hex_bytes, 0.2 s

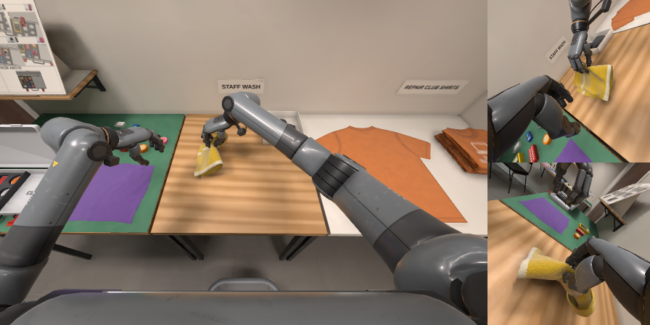R -116 534 499, -11 99 1, -99 -11 8, 6, tips 18 42 121, 25 64 125, 6 64 124, -14 60 121. L -299 461 382, 4 99 9, -48 10 -87, 44, tips 16 -17 124, 26 -77 125, 6 -77 125, -15 -77 121. Base. Head 0 53. Camera 1436, 0 80 61, 100 0 0

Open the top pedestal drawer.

85D6FC62F8187F5813FFF80280D7FA8008008008007F37F88008008007F97FE8038008008008B7800800800800800800800800800800800800800800800800800
